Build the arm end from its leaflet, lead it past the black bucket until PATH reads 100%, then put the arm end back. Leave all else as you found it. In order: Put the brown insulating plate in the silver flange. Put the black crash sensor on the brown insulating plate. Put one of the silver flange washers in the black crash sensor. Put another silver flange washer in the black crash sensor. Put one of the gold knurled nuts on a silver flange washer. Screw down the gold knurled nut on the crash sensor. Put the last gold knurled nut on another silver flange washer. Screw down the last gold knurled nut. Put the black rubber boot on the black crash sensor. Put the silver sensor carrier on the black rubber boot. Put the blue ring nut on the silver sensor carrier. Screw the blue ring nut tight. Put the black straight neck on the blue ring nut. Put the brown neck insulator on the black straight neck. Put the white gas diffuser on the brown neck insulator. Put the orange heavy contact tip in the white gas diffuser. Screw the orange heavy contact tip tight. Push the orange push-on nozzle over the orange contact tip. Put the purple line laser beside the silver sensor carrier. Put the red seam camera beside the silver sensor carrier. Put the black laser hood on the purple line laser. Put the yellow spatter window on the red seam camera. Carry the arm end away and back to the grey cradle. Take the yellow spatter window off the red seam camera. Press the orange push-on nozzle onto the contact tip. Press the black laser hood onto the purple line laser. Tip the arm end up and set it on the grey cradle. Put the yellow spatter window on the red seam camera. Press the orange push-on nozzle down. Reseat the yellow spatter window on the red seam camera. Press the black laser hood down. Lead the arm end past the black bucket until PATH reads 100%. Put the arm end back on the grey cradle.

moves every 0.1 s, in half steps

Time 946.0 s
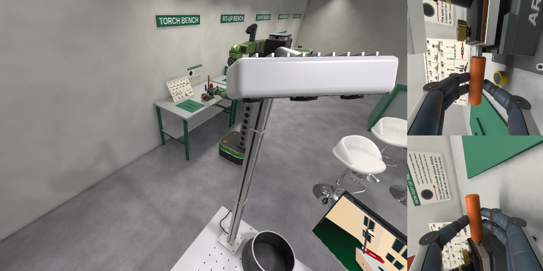C536 R541750886434540563529592472017t500483643i512516646m488517646e654700822 L499750837432534565525594477017t500519645i512485645m488486645e585700737

R504510498 L505512496
R504512498 L505512496
R504512498 L505512496
R504514498t500523490i500473486m500470483 L504512498
L503508499
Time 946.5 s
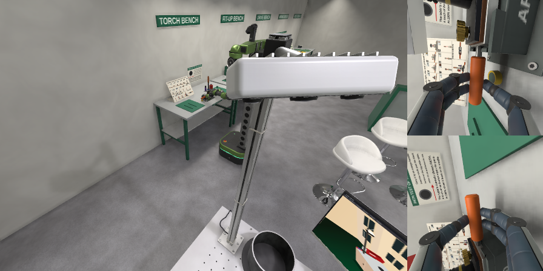C536 R541753886433540563529592473017t500482644i512516646m488516646e653700822 L499753836432534565525594477017t500519645i512485645m488485645e585700737

hold
hold
hold
R502502501t500519493i500480491m500477489 Lt500475488i500516494m500515494
Rt500506498i500493498m500492497 Lt500491497i500506498m500505498
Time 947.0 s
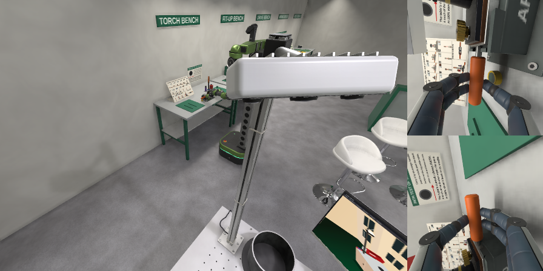C536 R541753886433539563528592473017t500482644i512516646m488516646e652700823 L499753836432533565525594477017t500519645i512484645m488485645e585700737

Rt500499500i500501500m500501500 Lt500501500i500499500m500499500
R504500501t500498500i500502500m500502500 Lt500502500i500498500m500498500
Rt500497500i500503500m500502500 Lt500503500i500497500m500497500
Rt500496500i500503500m500503500 Lt500503500i500496500m500496500
Rt500493501i500508500m500507500 Lt500508500i500491501m500491501
